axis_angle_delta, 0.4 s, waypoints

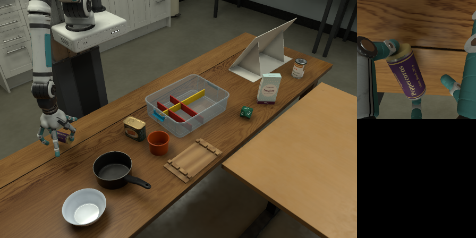R 406 -388 73, 0 0 -100, -76 -65 0, 89, tips 0 -53 147, 111 -36 131, 30 42 147, -31 43 147, -112 -36 130. Base. Camera 1462 -750 1011, -53 56 -64, 72 70 1

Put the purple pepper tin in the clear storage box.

position: 3.9 8.7 4.1; rotation: -0.01 0.00 1.00 24.5; gripper: 7.4; thumb: 0.0 0.6 -0.1; index: 0.3 -0.1 -0.3; middle: 0.0 0.0 0.0; ring: 0.4 -0.7 -0.1; little: -0.2 0.0 -0.2
base: 0.0 0.0 0.0
